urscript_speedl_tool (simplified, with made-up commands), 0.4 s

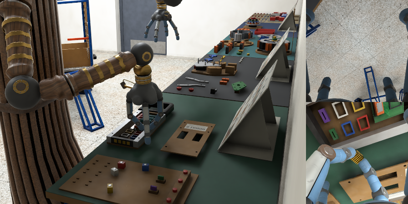R -31 555 1237, 4 100 5, 100 -4 6, 15, tips 0 -17 179, 116 0 177, 0 17 178, -116 0 176. L 52 403 2317, 0 100 0, -35 0 -94, 195, tips 0 110 179, 110 0 179, 0 -110 179, -110 0 179. Base. Camera 619, 0 35 94, 100 1 0

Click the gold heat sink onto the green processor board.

right: speedl(in_tool([0.143, -0.022, 0.008, -0.05, -0.01, 0.68]), a=5)
right: rq_move(254)
right: set_thumb([0.000, 0.000, 0.000])
right: set_index([0.000, 0.000, 0.000])
right: set_middle([0.000, 0.000, 0.000])
right: set_ring([0.000, 0.000, 0.000])
left: speedl(in_tool([0.000, 0.000, 0.000, 0.00, 0.00, 0.00]), a=5)
left: rq_move(0)
left: set_thumb([0.000, 0.000, 0.000])
left: set_index([0.000, 0.000, 0.000])
left: set_middle([0.000, 0.000, 0.000])
left: set_ring([0.000, 0.000, 0.000])
set_base([0.000, 0.000, 0.000])
